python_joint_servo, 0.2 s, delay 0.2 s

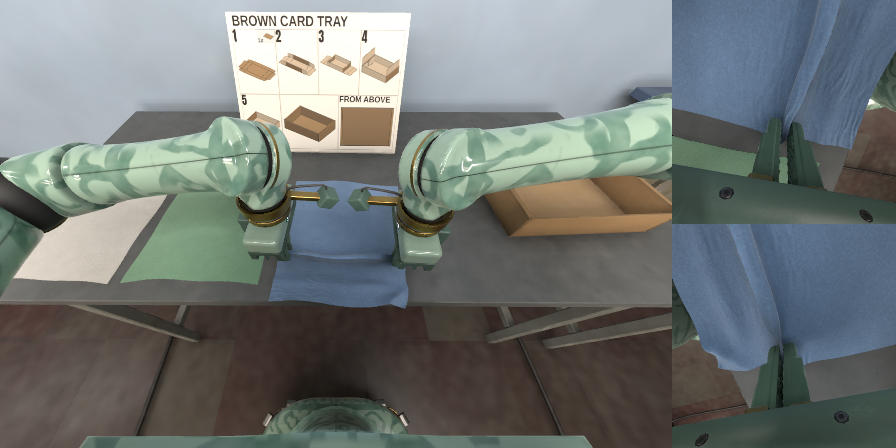R joints 117 36 -101 129 120 -97 36, 423 -113 31, 0 1 -100, 100 -6 0, 2. L joints 98 32 -81 124 125 -121 39, 438 94 32, 0 0 -100, -100 7 0, 9. Torso joints 139. Base. Head 0 54. Camera 237 0 398, 58 0 -81, 0 -100 0
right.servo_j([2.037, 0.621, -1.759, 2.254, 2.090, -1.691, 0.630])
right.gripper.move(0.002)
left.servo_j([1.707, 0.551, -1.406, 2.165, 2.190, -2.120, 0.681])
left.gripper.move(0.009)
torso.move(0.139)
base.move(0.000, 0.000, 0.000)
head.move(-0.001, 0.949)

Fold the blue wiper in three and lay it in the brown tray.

right.servo_j([2.128, 0.624, -1.723, 2.225, 2.176, -1.733, 0.604])
right.gripper.move(0.000)
left.servo_j([1.796, 0.546, -1.372, 2.144, 2.266, -2.163, 0.701])
left.gripper.move(0.004)
